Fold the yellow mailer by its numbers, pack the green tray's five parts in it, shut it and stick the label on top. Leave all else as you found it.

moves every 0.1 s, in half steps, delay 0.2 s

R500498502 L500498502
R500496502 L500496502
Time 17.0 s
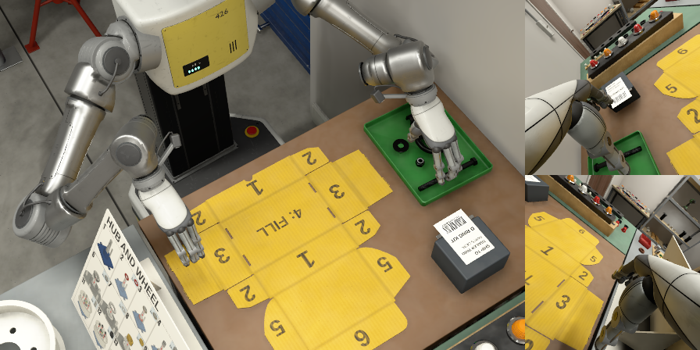C558 R444875445500600500554500416104t509490633i525612635m507613635r489613631e365884461 L574875488500600500446500584104t509510633i525388635m506387635r489387631e575890567

R500488502e502492500 L500488502e500490500
R500478502e502482500 L500480502e500482500
R499470504e500472500 L499468504e500472500
R499462504e500464500 L499462504e500464500
R500452502e502456498 L500452502e500456498
R500444502e505450495 L500446502e501450496
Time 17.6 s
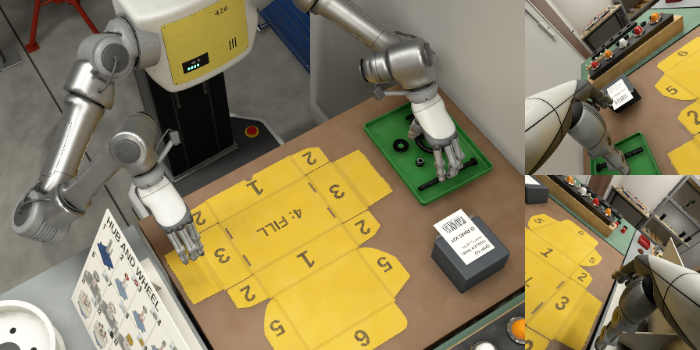C558 R443870445500600500554500416104t509490633i525612635m507613635r489613631e365878461 L574871488500600500446500584104t509510633i525388635m506387635r489387631e575884566

R500448502e505452495 L500448502e501452496
R500452502e504458499 L502452502e500456498
R501456504e502460500 L501456504e498458500
R501456504e502458500 L499456504e498458500
R499454504e500456500 L499456504e500458500
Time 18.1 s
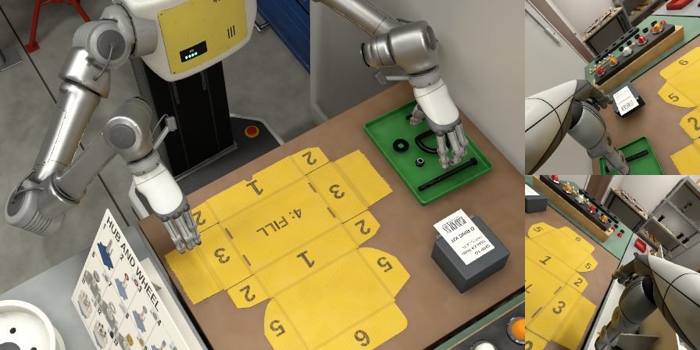C558 R443858445500600500554500416104t509490633i525612635m507613635r489613631e365866460 L574858488500600500446500584104t509510633i525388635m506387635r489387631e575872566

R500456502e502458500 L500458502e500458500
R500454502e502458500 L500454502e500456500
R500452502e502456498 L500452502e500454498
R500454502e502458498 L500454502e500456498
R500456502e502460498 L500458502e500460500
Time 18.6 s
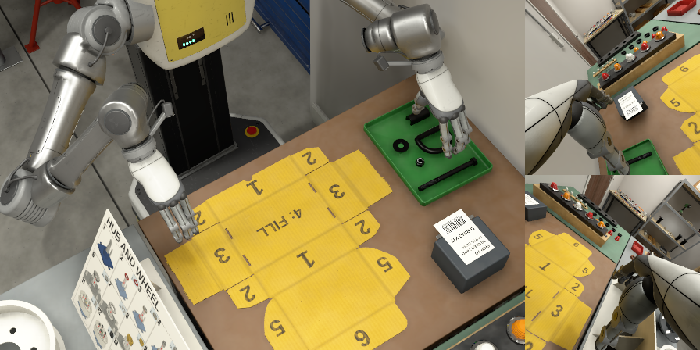C558 R444846445500600500554500416104t509490633i525612635m507613635r489613631e365855460 L574847488500600500446500584104t509510633i525388635m506387635r489387631e575861566

R499458504e502460500 L500460502e498460500
R499458504e502460502 L499460504e498460502
R499452504e502456500 L499452504e498454500
R502452502e502454498 L499450504e500452500
R500452502e502454498 L500450502e500454498
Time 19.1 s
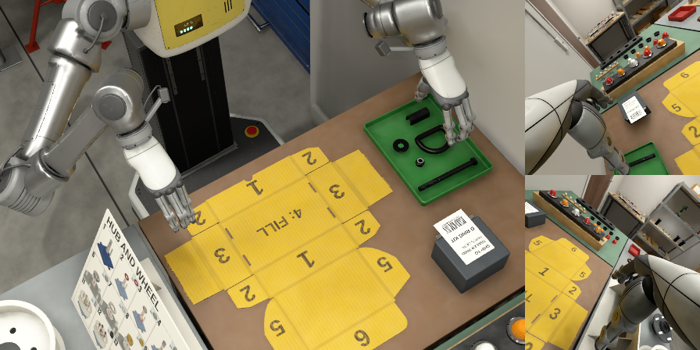C558 R443836445500600500554500416104t509490633i525612635m507613635r489613631e365844460 L574836488500600500446500584104t509510633i525388635m506387635r489387631e575850566

R500458502e502460500 L500458502e500458500
R499454504e502458500 L500456502e500458500
R501454504e502456498 L501454504e500456500
R499452504e502456498 L501452504e500456498
R500456502e502460500 L499456504e498458500
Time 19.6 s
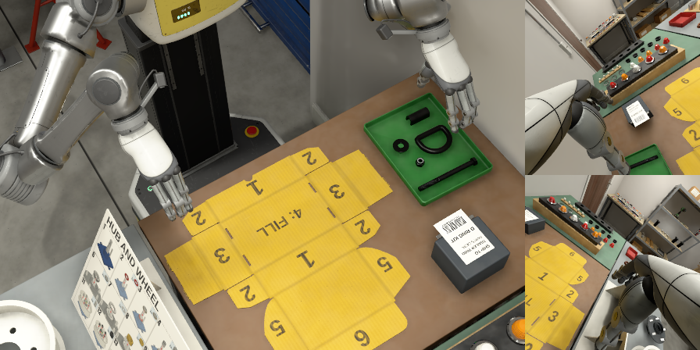C558 R444824445500600500554500416104t509490633i525612635m507613635r489613631e365832460 L574825488500600500446500584104t509510633i525388635m506387635r489387631e575838566

R500456502e502458500 L500456502e498458500
R500456502e502458500 L500458502e500458500
R499460504e500462500 L500460502e500460502
R499468504e499468504 L499468504e499466504
R499478504e499478504 L499478504e497476504
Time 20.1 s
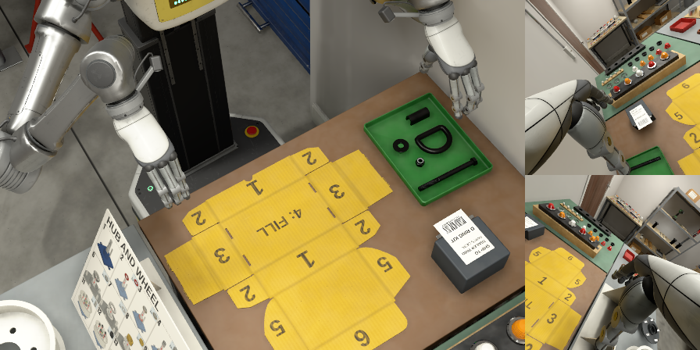C558 R443813445500600500554500416104t509490633i525612635m507613635r489613631e365822460 L574814488500600500446500584104t509510633i525388635m506387635r489387631e575828566

R500488502 L499488504
hold
hold
hold
R499496504
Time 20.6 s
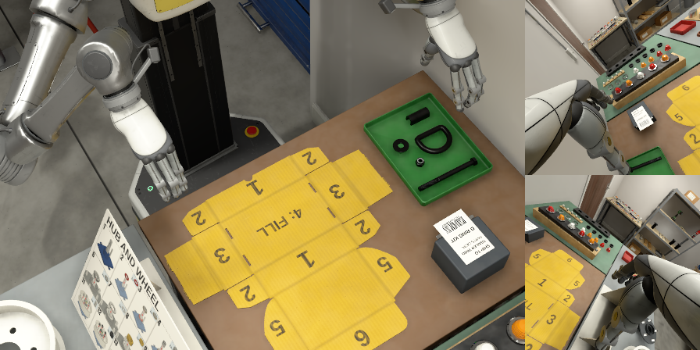C558 R444810445500600500554500416104t509490633i525612635m507613635r489613631e364819461 L574810488500600500446500584104t509510633i525388635m506387635r489387631e575825567

hold
R504496503
R517494497500500498500
R541490490503500495500
R568486486504500491500e552488476
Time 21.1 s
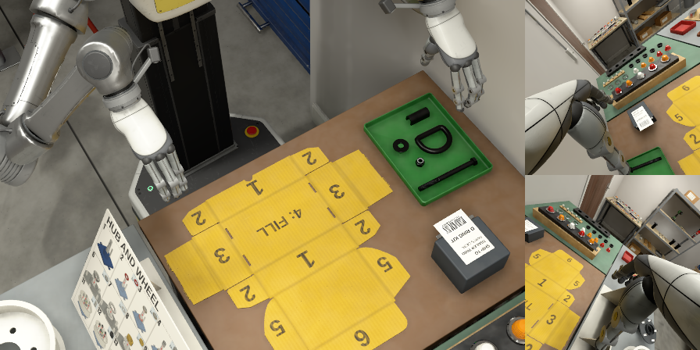C558 R444809445500600500554500416104t509490633i525612635m507613635r489613631e366819460 L574810488500600500446500584104t509510633i525388635m506387635r489387631e575825567

R596482481504500489500e570478470
R619474480504500489500e591468464
R641468483502500488500e606460463
R658462488500500490500e618450466
R668458497496502491500e627436471
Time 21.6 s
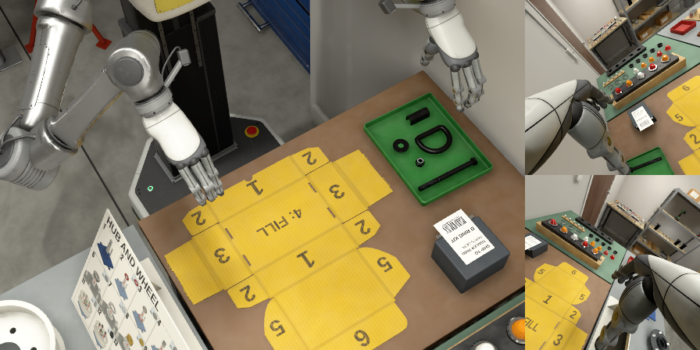C558 R467805440507600505554500416104t509490633i525612635m507613635r489613631e385812453 L574810488500600500445500584104t509510633i525388635m506387635r489387631e575825567

R671454505491502492500e631424481
R671450512485502493500e631414491
R662446518481504494500e626408502
R647444521477506495500e616402512
R630444521475506495500e604408522 Le500498500
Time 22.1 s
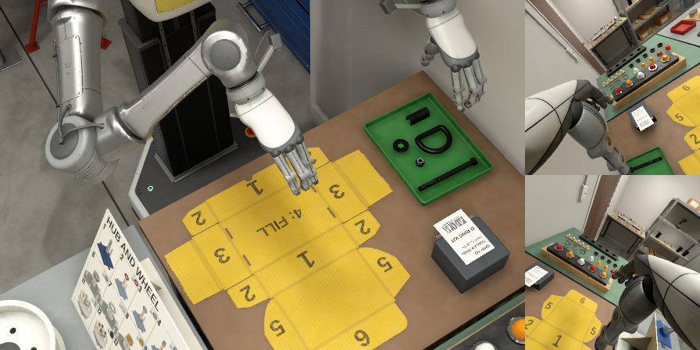C558 R510795440512599500553493416104t509490633i525612635m507613635r489613631e418791449 L575810488500600500445500584104t509510633i525388635m506387635r489387631e575825567

R608446519475504495500e586418526
R587450516477504495500e570432527
R563456511478504495500e554444526
R541468509483502494500e539460520
R522480505
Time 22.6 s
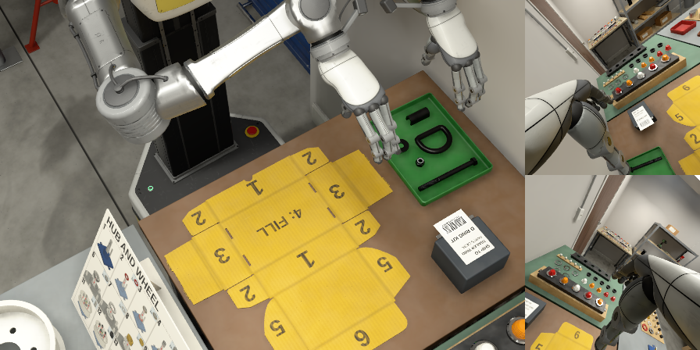C558 R539782444514597479549475416104t509490633i525612635m507613635r489613631e439770456 L575810488500600500446500584104t509510633i525388635m506387635r489387631e575824567

R506490501496500497500
hold
hold
hold
L498498502
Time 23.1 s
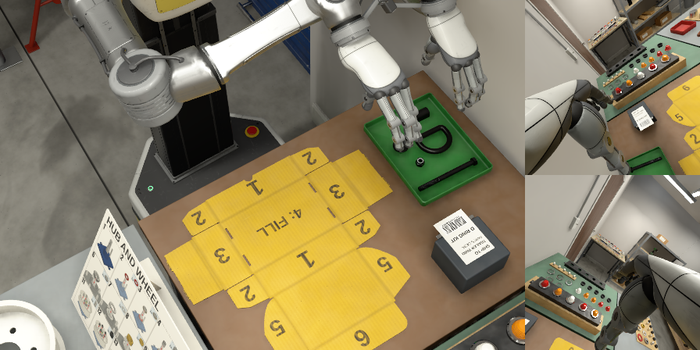C558 R544779445515595473548469418104t509490633i525612635m507613635r489613631e441768458 L575810488500600500446500584104t509510633i525388635m506387635r489387631e575824567

hold
R495496503
R493496503
R493496503
hold
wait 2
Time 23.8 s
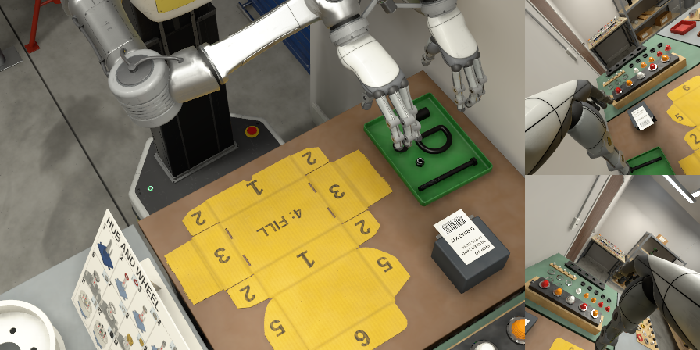C558 R543779445515595473548469418104t509490633i525612635m507613635r489613631e441767457 L575810488500600500446500584104t509510633i525388635m506387635r489387631e575824567

B499497500
B495490501
B489479502
B483467502
B478456503
B474448503
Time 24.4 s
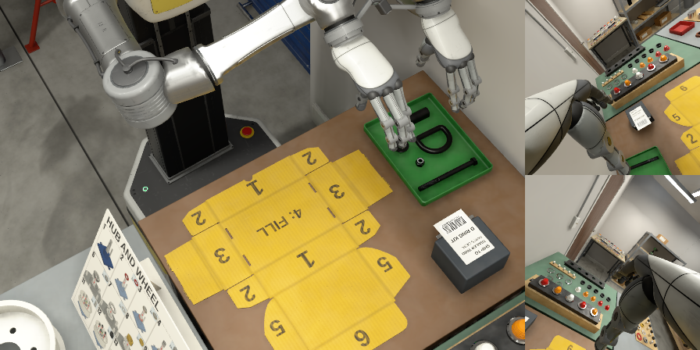C558 R537779445515595473548470418104t509490633i525612635m507613635r489613631e433767456 L568811488499600500445500584104t509510633i525388635m506387635r489387631e567824566

B471443504
B470440504
B470439505
B470441504
B472445504
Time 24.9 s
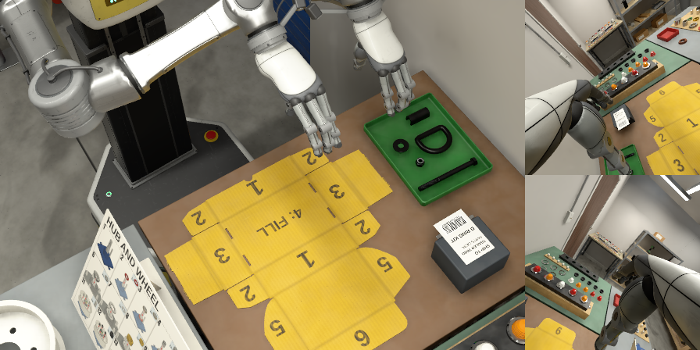C558 R505778442516595474549469418104t509490633i525612635m507613635r489613631e403767453 L536810486500600500444500583104t509510633i525388635m506387635r489387631e535824564

B476452503
B480461503
B485471502
B491483501
hold
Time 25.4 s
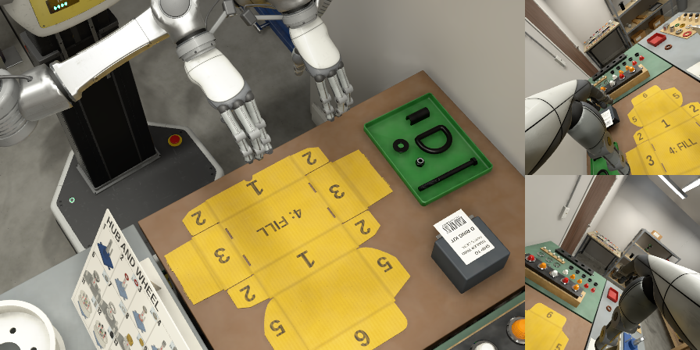C558 R480778440517595474550469419104t509490633i525612635m507613635r489613631e379768450 L510810484500600500443500582104t509510633i525388635m506387635r489387631e510824563

hold
hold
hold
hold
hold
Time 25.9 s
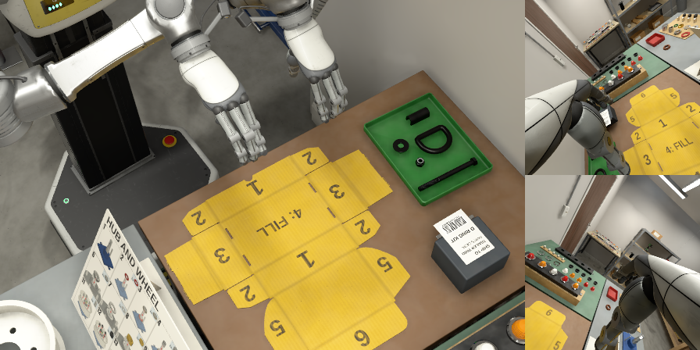C558 R481779440516595474550470419104t509490633i525612635m507613635r489613631e378768450 L511811484500600500443500582104t509510633i525388635m506387635r489387631e508824563

hold
hold
hold
hold
E501500
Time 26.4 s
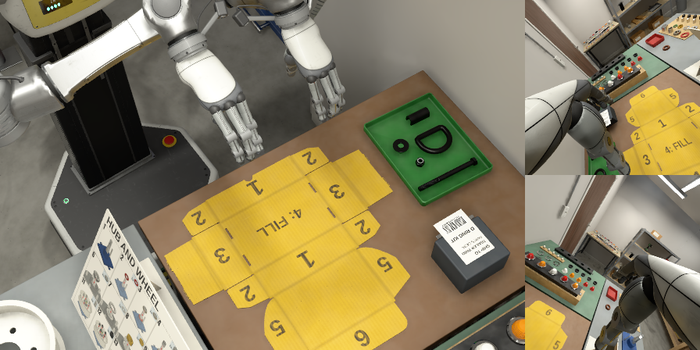C558 R480779440516595474550469419104t509490633i525612635m507613635r489613631e377768450 L510810484500600500443500582104t509510633i525388635m506387635r489387631e508824563

E514504
E541511
E575520
E602527
E613530
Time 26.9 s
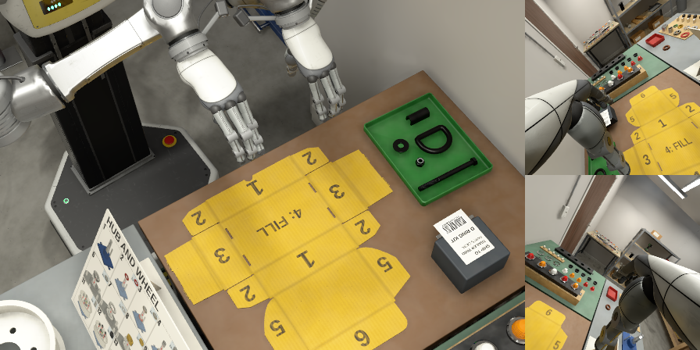C558 R480779440516595474550469419104t509490633i525612635m507613635r489613631e377767450 L510810484500600500443500582104t509510633i525388635m506387635r489387631e508824563

E602528
E572520
hold
hold
hold
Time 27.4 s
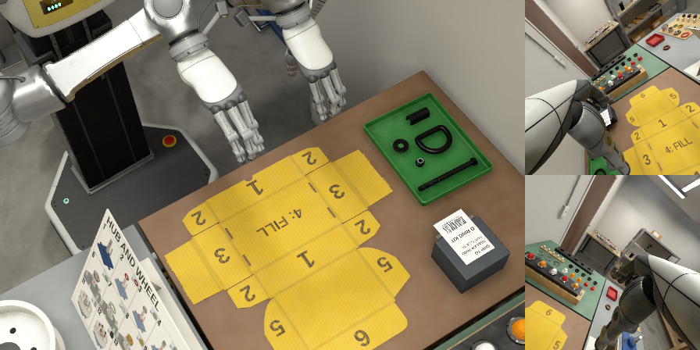C558 R480779440516595474550469419104t509490633i525612635m507613635r489613631e377767450 L510810484500600500443500582104t509510633i525388635m506387635r489387631e508824563

hold
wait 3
L497502497
L504516483494500500500
L516540464487498498500e496524517
L527566446481498493500e495534531
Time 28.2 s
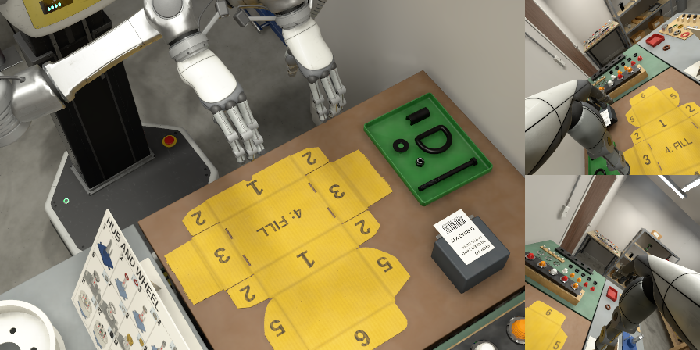C558 R480779440516595474550469419104t509490633i525612635m507613635r489613631e377767450 L510811484500600500443500582104t509510633i525388635m506387635r489387631e508825563

L535586437477500489500e493544541
L536598439475502484500e489550545
L533602447477506483500e487552546
L524592460480508483500e487546543
L514574474484508485500e488536535
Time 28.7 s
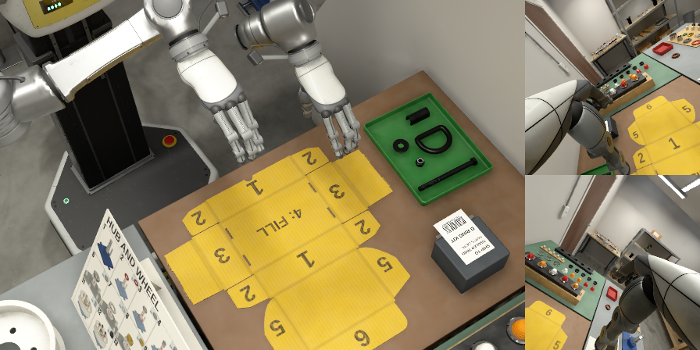C558 R480779440516595474550469419104t509490633i525612635m507613635r489613631e377767450 L519830469508598484444518581104t509510633i525388635m506387635r489387631e506835572

L507548486488506489500e491524524
L500520494
hold
L496498501
hold
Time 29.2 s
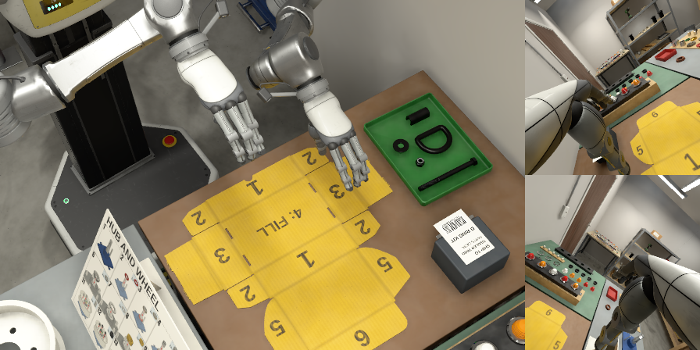C558 R480779440516595474550469419104t509490633i525612635m507613635r489613631e377767450 L523844463516595474450531581104t509510633i525388635m506387635r489387631e504841578

hold
hold
L496496501
L494494502
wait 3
Le491506490
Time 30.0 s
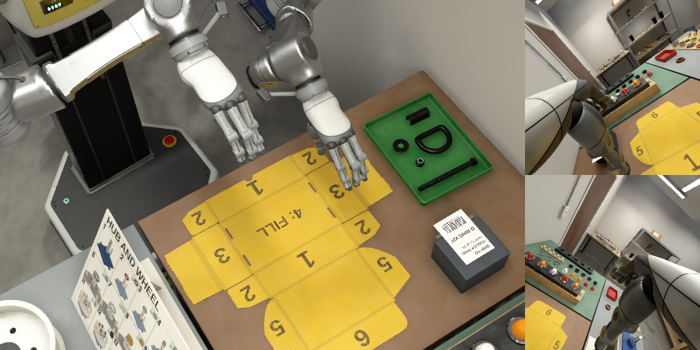C558 R480779440516595474550469419104t509490633i525612635m507613635r489613631e377767450 L523843464516595473450531581104t509510633i525388635m506387635r489387631e504841578

Le470526478
Le450544467
L494498500e439548461
Le436544458
L496498501e447532464
Le472516480
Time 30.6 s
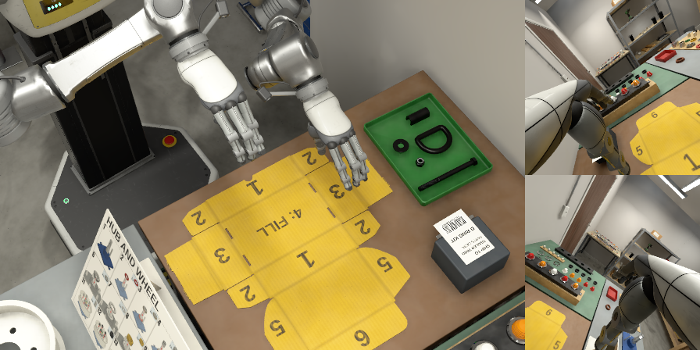C558 R480779440516595474550469419104t509490633i525612635m507613635r489613631e377767450 L523843463515595473450531581104t509510633i525388635m506387635r489387631e493850571

hold
hold
hold
hold
R497502500
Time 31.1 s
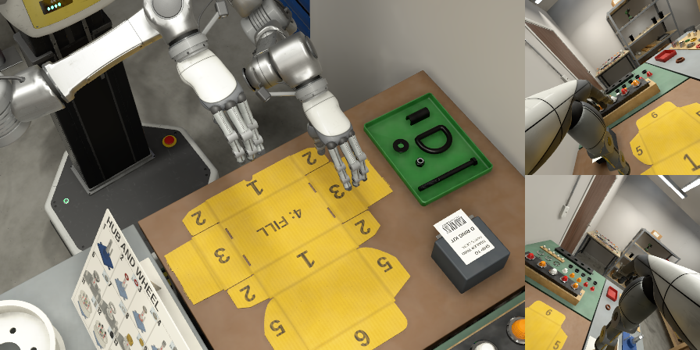C558 R480779440516595474550469419104t509490633i525612635m507613635r489613631e377767450 L523843464516595473450531581104t509510633i525388635m506387635r489387631e489853569

R501518499
R510550496e514554501
R519584491500498500500e521594503
R525620492e525626510
R524644497499498499500e519646518
